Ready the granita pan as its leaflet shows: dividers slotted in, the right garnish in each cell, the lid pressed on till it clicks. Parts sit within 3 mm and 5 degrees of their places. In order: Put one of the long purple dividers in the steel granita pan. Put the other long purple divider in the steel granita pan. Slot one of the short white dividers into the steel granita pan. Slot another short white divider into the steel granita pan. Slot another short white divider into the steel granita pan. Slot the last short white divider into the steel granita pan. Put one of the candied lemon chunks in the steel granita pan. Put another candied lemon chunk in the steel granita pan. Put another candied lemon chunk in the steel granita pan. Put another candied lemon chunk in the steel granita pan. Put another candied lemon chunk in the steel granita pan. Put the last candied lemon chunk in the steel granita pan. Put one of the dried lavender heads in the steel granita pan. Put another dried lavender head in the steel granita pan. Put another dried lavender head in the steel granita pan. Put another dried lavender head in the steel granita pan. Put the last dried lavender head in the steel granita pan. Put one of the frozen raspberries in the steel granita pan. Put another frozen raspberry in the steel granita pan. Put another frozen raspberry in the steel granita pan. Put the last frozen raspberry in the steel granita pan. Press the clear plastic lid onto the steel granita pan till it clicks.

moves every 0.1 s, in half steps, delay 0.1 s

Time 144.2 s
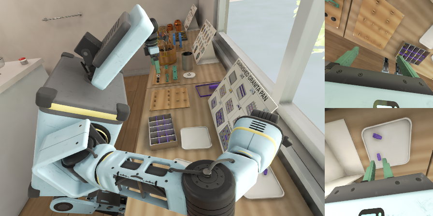C537 R563658344500600501500501400021e511591288 L477609474500600500524500403110e420577522

R498540502
R498546500498502500500
R500538500
R500522500
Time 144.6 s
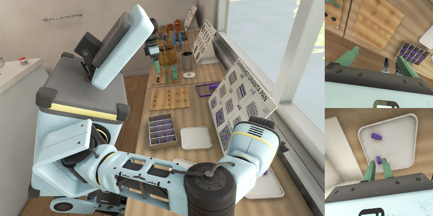C537 R563665344500600500498500400021e511594289 L477609474500600500524500403110e420577522

R500508500
hold
hold
R500500500500500500497
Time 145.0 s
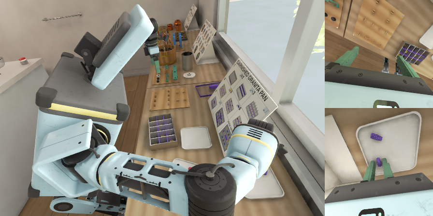C537 R563667344500600500498500400021e511595289 L477609474500600500524500403110e420577522

hold
R500500500500500500497
hold
R500500500500500500497
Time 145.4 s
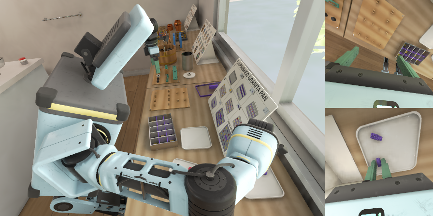C537 R563667344500600500498500400015e511595289 L477609474500600500524500403110e420577522

hold
R500500500500500500497
hold
R500494500
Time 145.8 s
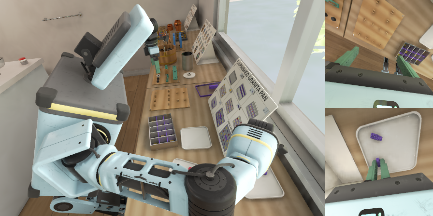C537 R563667344500600500498500400011e511595289 L477609474500600500524500403110e420577522

R500468500
R496440499500502500500
R479434502500508500500
R460446505500518500500e485468479
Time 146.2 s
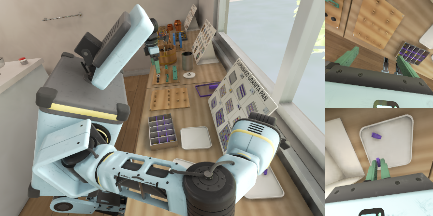C537 R562659344500600500497500400011e511592288 L477609474500600500524500403110e420577522

R440468507500526500500e483472472
R425488511500532500500
R420498514502536500500
R420498516502536500500
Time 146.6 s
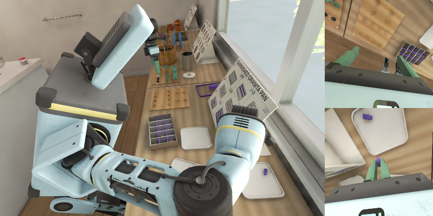C537 R548653347501600500476500403011e507587282 L477609474500600500524500403110e420577522

R419500520500536502500
R420500526500536502500
R421500531500534502500e500486502
R421500533502534502500e504486513
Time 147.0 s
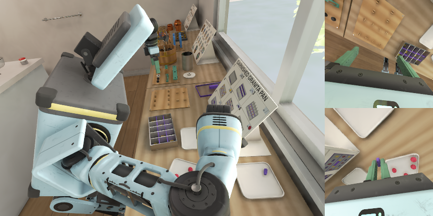C537 R528653353501600500448500415011e505585280 L477609474500600500524500403110e420577522

R420500536502536502500e508488522
R420500538500536500500e513488531
R421500543500536500500e517488542
R420500549502536500500e519486552
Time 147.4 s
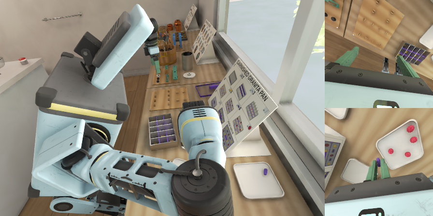C537 R511652362501600500427501432011e508582286 L477609474500600500524500403110e420577522

R421502553502536502500e521486563
R423500555500536502500e522482571
R422498559500536502500
R420500563500536500500
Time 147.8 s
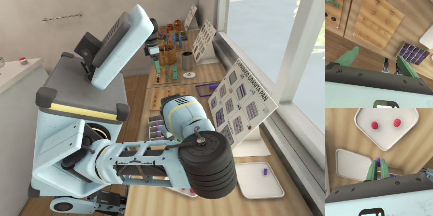C537 R494653374501600500411501454011e513578302 L477609474500600500524500403110e420577522

R421500565502536500500
R425500568502534502500
R427502568502534502500e497486607
R431504565500532500500
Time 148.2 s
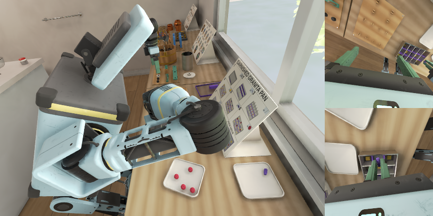C537 R479653387501600500403501475011e515577319 L477609474500600500524500403110e420577522

R451512548500522500500
R473520528502512500500
R490516510502506500500
hold
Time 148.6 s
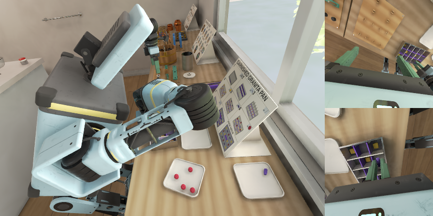C537 R470656397501600500401501490011e513576337 L477609475500600500524500403110e420577522

hold
hold
R502502502500500502500
R503506505
R504508503500500502500
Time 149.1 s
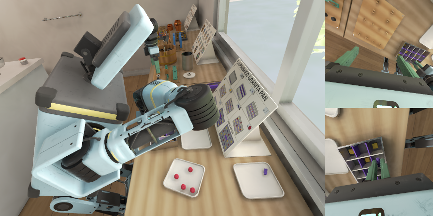C537 R470656397501600500400501490011e513577338 L477609474500600500524500403110e420577522

R500510500
R500518500
R500526500
R500532500
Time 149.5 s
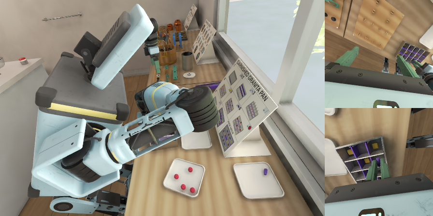C537 R470659397500600500400500490011e514579338 L477609474500600500524500403110e420577522

R500534500
R500526500
R500516500
hold
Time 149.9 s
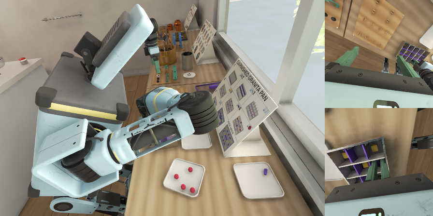C537 R470666397500600500400500490011e514583340 L477609474500600500524500403110e420577522

hold
hold
R500500500500500500503
hold
hold
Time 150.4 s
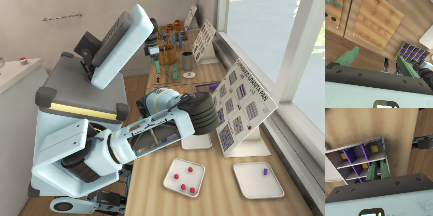C537 R470666397500600500400500490014e514584340 L477609474500600500524500403110e420577522

hold
R500490500
R500474500
R500460500e493466493
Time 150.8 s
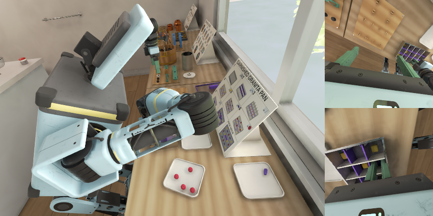C537 R470666397500600500400500490014e514583340 L477609474500600500524500403110e420577522

R500452500e491464492
R510454490500508500500
R525466474500524500500
R543480455500544500507
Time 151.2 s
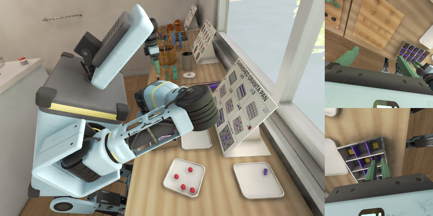C537 R471656397500600500400500492014e513576336 L477609475500600500524500403110e420577522

R560492438500560500500
R570498429500568500500
R572500428498572502500e493494393
R574502430498574502500
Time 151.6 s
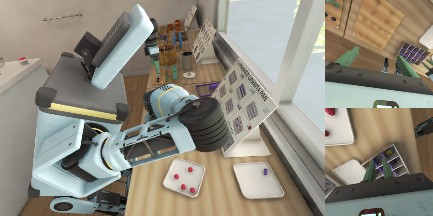C537 R483653384500600501406500534021e514575316 L477609474500600500524500403110e420577522

R573502432498574500500
R573502436498572498500
R574500440500572498500
R573500446500570500500e476506433
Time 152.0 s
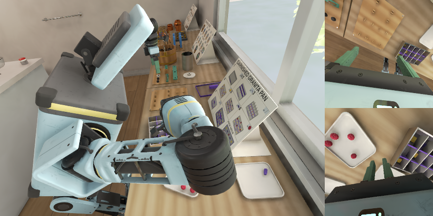C537 R499654368500600500439500579021e510576295 L477609474500600500524500403110e420577522

R565500453498564500500e480502454
R565502457498564500500e482504462
R570502460500568500500e484504467
R574500462500572500500
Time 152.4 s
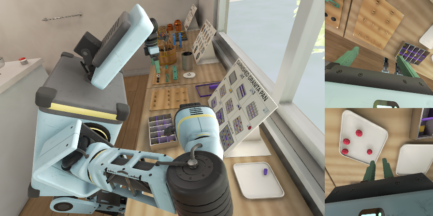C537 R514654357500600500486500599021e505578283 L477609475500600500524500403110e420577522

R573500464498572500500
R573502468498570500500
R572502474500570500500
R571500480500568500500e505502507
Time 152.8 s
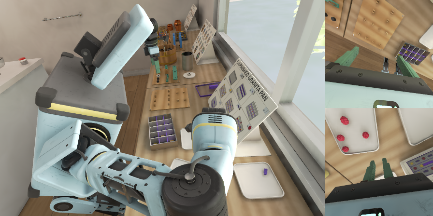C537 R530654349500600500540500592021e503579279 L477609474500600500524500403110e420577522

R570500484500568500500e507494516
R570502486500568500500
R572502486498570500500
R575502489498572500500
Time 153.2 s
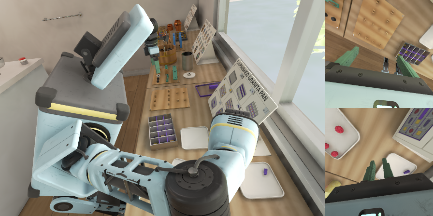C537 R545654344499600501581500559021e505579281 L477609475500600500524500403110e420577522

R574500493500572500500
R574500495500572500500
R574502497500572500500
R573502499498572500500
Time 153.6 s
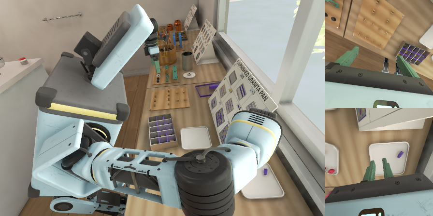C537 R562654342499600500600501508021e509581289 L477609474500600500524500403110e420577522

R569504500498568500500
R557510500500554498500
R537518499500534498500
R518518499500518500500
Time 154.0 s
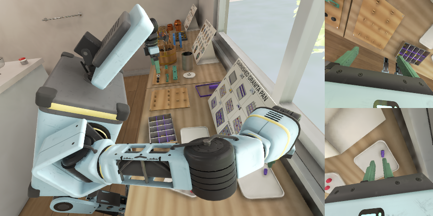C537 R576655342499600500591501459021e514585300 L477609475500600500524500403110e420577522

hold
hold
R500500500
hold
